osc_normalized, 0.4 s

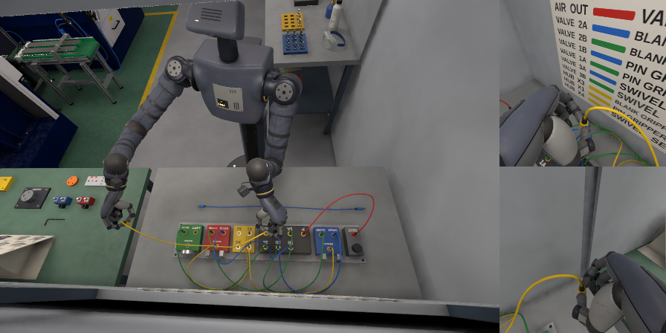R 684 -192 300, 30 46 -84, 85 -53 1, 2, tips 18 34 106, 19 57 108, 7 46 63, -10 43 55, -22 42 51. L 573 290 301, 59 -13 -80, -27 -96 -5, 2, tips 20 -34 107, 18 -56 108, 7 -46 62, -10 -43 55, -22 -42 50. Base. Camera 727 343 1053, -44 -22 -87, -31 95 -8

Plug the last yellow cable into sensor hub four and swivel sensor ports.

[0.127, 0.381, -0.291, 0.094, -0.039, 0.102, 1.00, 0.000, 0.013, -0.007, 0.001, -0.006, -0.007, 0.000, 0.000, 0.000, 0.000, 0.000, 0.000, 0.000, 0.000, 0.000, 0.157, -0.238, -0.290, -0.064, -0.063, 0.349, 1.00, -0.003, 0.033, 0.020, -0.010, -0.030, 0.023, 0.000, 0.000, 0.000, 0.000, 0.000, 0.000, 0.000, 0.000, 0.000, 0.000, 0.000, 0.000]
